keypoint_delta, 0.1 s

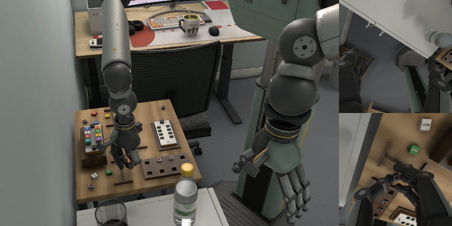R -124 764 753, -1 100 0, -72 -1 70, 10, tips 0 -12 145, 23 5 145, 0 16 148, -23 5 145. L 200 534 458, 0 100 0, -65 0 76, 126, tips 0 76 145, 23 -74 147, 0 -74 147, -23 -74 147. Camera 1629, 0 60 80, 100 -1 0

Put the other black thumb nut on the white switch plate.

R535499535495499511504500488t500506498i500500500m500490497r500500500 L500500500
